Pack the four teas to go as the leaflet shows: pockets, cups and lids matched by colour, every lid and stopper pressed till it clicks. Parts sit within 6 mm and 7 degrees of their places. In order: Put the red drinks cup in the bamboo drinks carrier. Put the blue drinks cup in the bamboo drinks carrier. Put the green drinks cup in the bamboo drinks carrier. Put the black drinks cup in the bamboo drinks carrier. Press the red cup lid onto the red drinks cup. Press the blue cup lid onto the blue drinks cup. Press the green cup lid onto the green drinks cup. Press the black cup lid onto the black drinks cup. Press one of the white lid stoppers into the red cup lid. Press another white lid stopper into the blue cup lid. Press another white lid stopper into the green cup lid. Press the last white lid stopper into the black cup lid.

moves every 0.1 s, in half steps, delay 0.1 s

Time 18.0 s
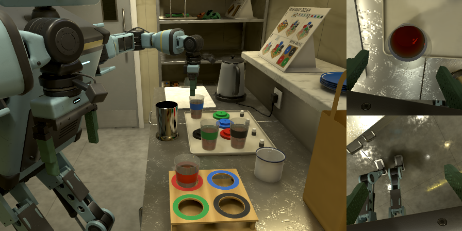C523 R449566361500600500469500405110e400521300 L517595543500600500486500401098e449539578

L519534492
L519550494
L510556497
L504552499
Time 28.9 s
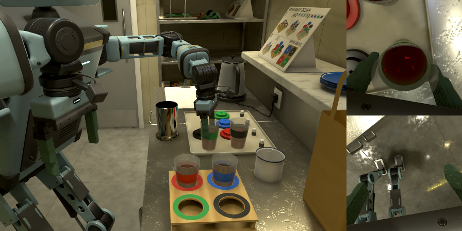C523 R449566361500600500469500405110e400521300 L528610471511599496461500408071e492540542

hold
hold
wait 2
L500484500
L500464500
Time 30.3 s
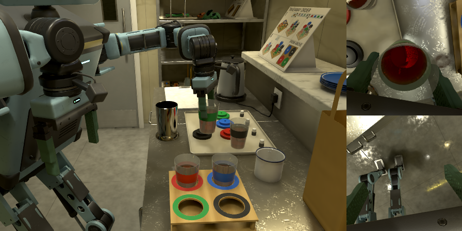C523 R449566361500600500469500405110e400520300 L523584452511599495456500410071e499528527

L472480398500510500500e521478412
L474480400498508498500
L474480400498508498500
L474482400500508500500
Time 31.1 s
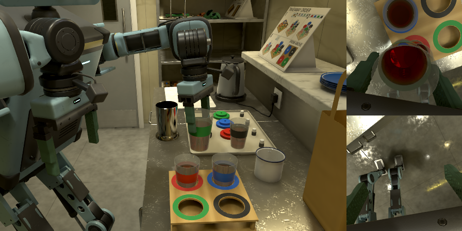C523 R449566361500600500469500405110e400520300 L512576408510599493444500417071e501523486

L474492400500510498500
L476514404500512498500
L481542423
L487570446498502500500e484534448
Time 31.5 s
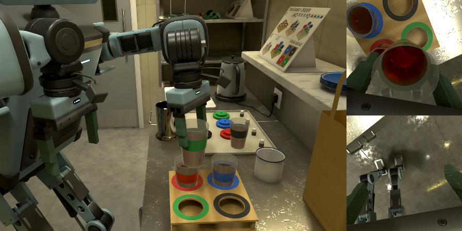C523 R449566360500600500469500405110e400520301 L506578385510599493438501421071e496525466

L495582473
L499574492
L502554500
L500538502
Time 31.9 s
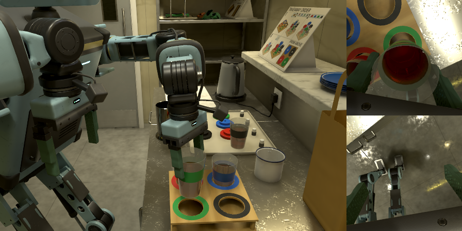C523 R449566361500600500469500405110e400521300 L506594382510599492438500421071e495533462

L500518500
hold
hold
hold
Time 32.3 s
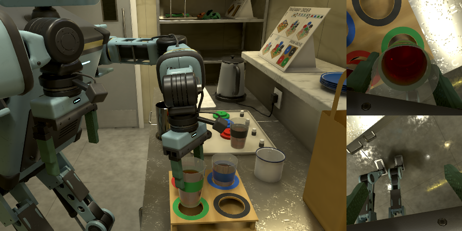C523 R449566361500600500469500405110e400521300 L506596382510599492438500421071e495535462

L502510500
L504520499
L504532499
L502538498
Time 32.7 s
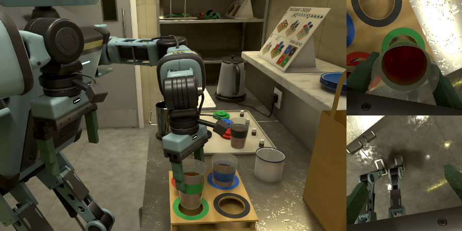C523 R449566361500600500469500405110e400521300 L506599382510599492438500421071e495537462

L500540500
L500538500e498514498
L500530500
L500520500
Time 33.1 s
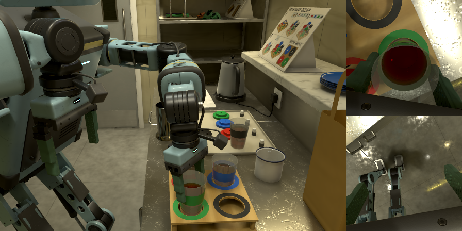C523 R449566361500600500469500405110e400521300 L507608382510599493438500421071e495541461

hold
L500504500500500500515
hold
hold
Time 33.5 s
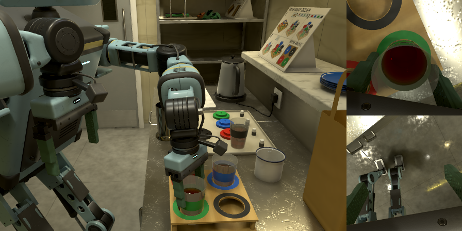C523 R449566361500600500469500405110e400521300 L507610381510599492438500421084e494542461

hold
hold
hold
L500480502
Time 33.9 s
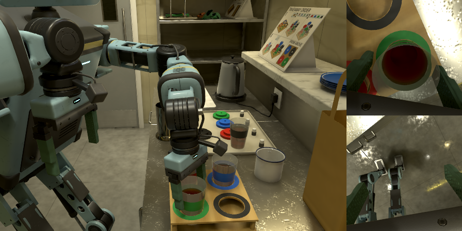C523 R449566361500600500469500405110e400521300 L507610381510599493438500421086e494542461

L500458502
L500430500
L501418506500500500512
L514428532500498500500e514454536
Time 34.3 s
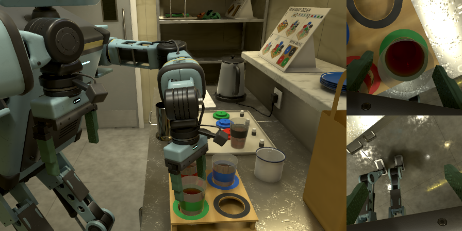C523 R449566361500600500469500405110e400521300 L507597382510599492438500421091e495535463

L529454562500496500500
L540478586498496498500
L543498594498496498500
L544504596498494498500e522496595
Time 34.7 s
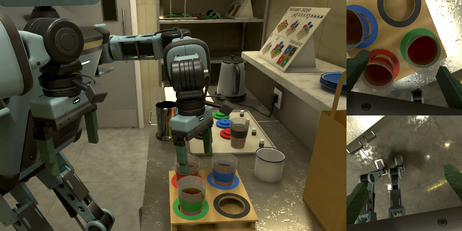C523 R449566361500600500469500405110e400521300 L514591398512599491441500420098e501531479

L544506596498494498500e516496597
L544504596498496498500e510498594
L544506598498496498500e505502593
L546502596499494496500
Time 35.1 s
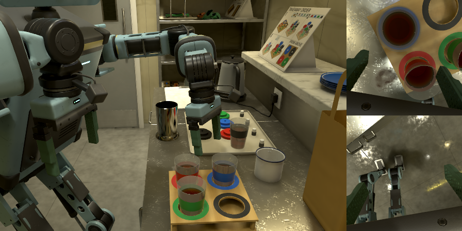C523 R449566361500600500469500405110e400521300 L524592419514598490444500417098e504531500

L544504596498494498500
L544506596500494498500
L544504596498494498500e484500583
L544506596499496496500
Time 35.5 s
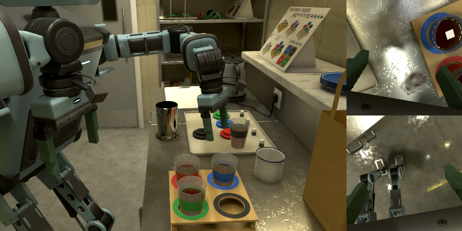C523 R449566361500600500469500405110e400520300 L533593440517598489447500415098e501532519

L544504596499496496500
L544506596498494498500
L546502596498494498500
L543504590498494498500e475502555
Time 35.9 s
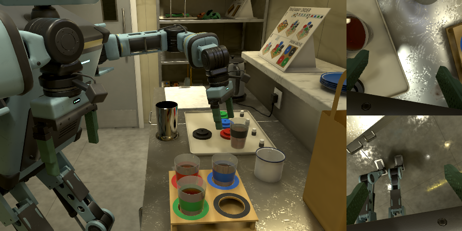C523 R449566361500600500469500405110e400520300 L543594461519597488450500413098e496534535

L538504581
L529502562500496498500
L521500541
L509502521500498498500
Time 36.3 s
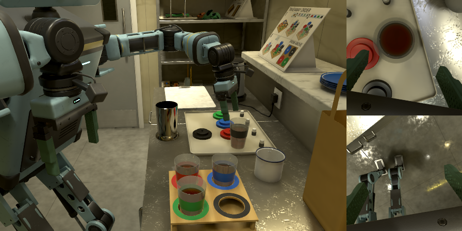C523 R449566361500600500469500405110e400521300 L549594475521597489453500412098e492534543

hold
L500500500
hold
L502502498
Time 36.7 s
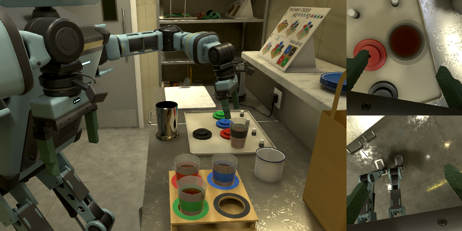C523 R449566361500600500469500405110e400521300 L549594476521597488453500412098e492534543

L511508495
L520518488
L526532485
L528542485
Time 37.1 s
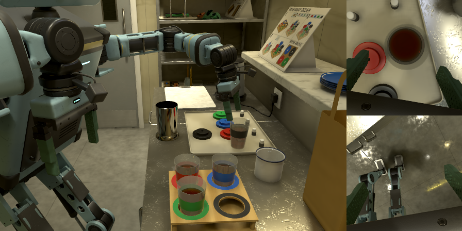C523 R449566361500600500469500405110e400521300 L552597474521597488453500412098e494536540

L517550490
L507550495e505514489
L502542500
L502528500
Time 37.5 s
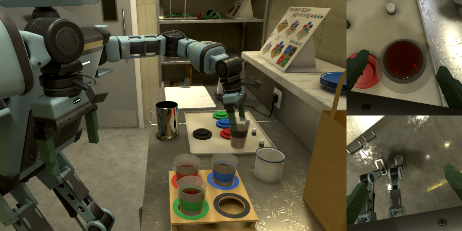C523 R449566361500600500469500405110e400520300 L556608473521597489453500412098e495540536

L500516500
L500504500
hold
L498500500500500500467
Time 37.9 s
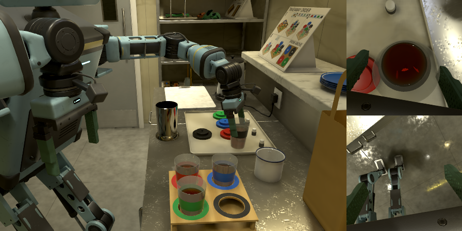C523 R449566361500600500469500405110e400521300 L556610473521597489453500412098e495541536

hold
hold
hold
hold
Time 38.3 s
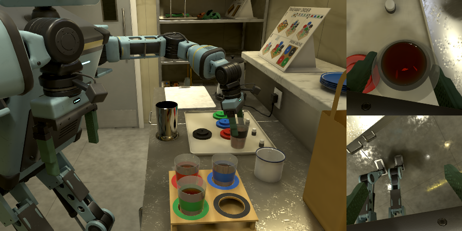C523 R449566361500600500469500405110e400521300 L555610473521597489453500412070e495541536

hold
L500500500500500500492
hold
hold
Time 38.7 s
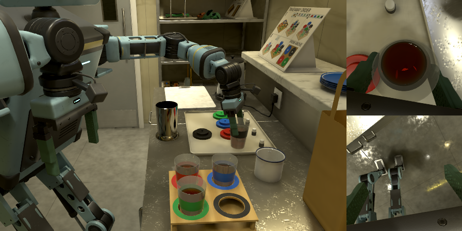C523 R449566361500600500469500405110e400521300 L555610473521597489453500412070e495541536

L500484500
L500464500
L499438494
L496422485
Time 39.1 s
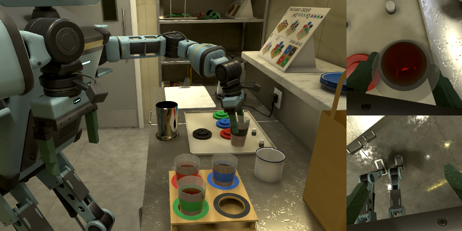C523 R449566361500600500469500405110e400521300 L555605473521597489453500412070e495538537

L492414467
L485418446500502500500e512458469
L479434423500506500500
L475454410500508500500
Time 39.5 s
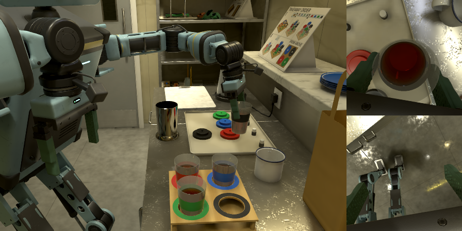C523 R449566361500600500469500405110e400520300 L552587461521597488451500413070e497531531

L474470402500506500500
L474478400500506500500
L472480398500506500500e515482425
L472480398500506500500e512482423
